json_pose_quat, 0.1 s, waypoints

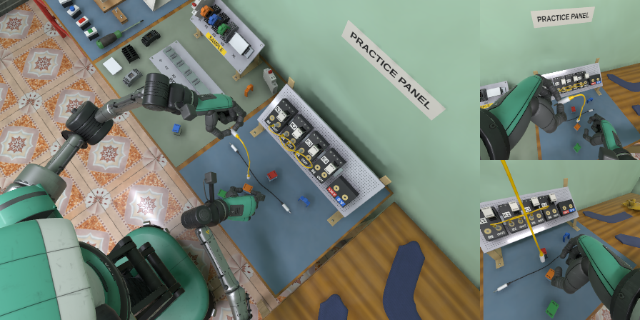R 542 -51 121, 46 35 -81, 63 -78 1, 11, tips 17 29 106, 17 65 108, 7 43 74, -10 40 66, -21 39 60. L 577 49 329, -1 -57 -82, -100 2 0, 0, tips 18 -36 106, 19 -57 107, 6 -45 63, -10 -43 56, -22 -41 51. Base. Camera 382 -212 1125, 19 23 -95, 77 -64 0
{"right": {"position": [0.542, -0.051, 0.121], "rotation": [0.095, -0.898, -0.317, -0.289], "gripper": 0.011, "thumb": [0.017, 0.029, 0.106], "index": [0.017, 0.065, 0.108], "middle": [0.007, 0.043, 0.074], "ring": [-0.010, 0.040, 0.066], "little": [-0.021, 0.039, 0.060]}, "left": {"position": [0.577, 0.049, 0.329], "rotation": [0.214, 0.669, -0.681, 0.208], "gripper": 0.000, "thumb": [0.018, -0.036, 0.106], "index": [0.019, -0.057, 0.107], "middle": [0.006, -0.045, 0.063], "ring": [-0.010, -0.043, 0.056], "little": [-0.022, -0.041, 0.051]}, "base": [0.000, 0.000, 0.000]}

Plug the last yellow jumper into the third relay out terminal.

{"right": {"position": [0.550, -0.044, 0.128], "rotation": [0.099, -0.893, -0.316, -0.304], "gripper": 0.010, "thumb": [0.017, 0.028, 0.106], "index": [0.018, 0.065, 0.108], "middle": [0.006, 0.044, 0.073]}, "left": {"position": [0.576, 0.050, 0.328], "gripper": 0.001, "thumb": [0.018, -0.039, 0.105], "index": [0.020, -0.053, 0.105], "little": [-0.021, -0.041, 0.052]}}
